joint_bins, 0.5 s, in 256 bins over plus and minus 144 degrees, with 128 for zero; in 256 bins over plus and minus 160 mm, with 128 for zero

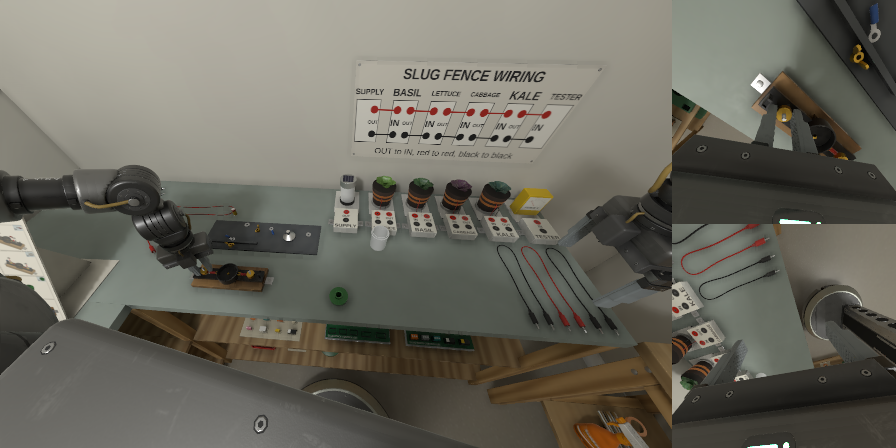R joints 137 49 -126 124 -75 25 -116, 428 -354 271, 0 0 -100, -100 -7 0, 110. L joints 104 75 -126 123 -69 -9 -6, 352 470 48, 0 0 -100, 64 -77 0, 21. Torso joints 772. Base. Camera 126 19 615, 64 16 -75, 24 -97 0

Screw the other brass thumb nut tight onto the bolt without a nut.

128 128 128 128 128 128 128 255 128 128 128 128 128 128 72 0 128 128 128 128
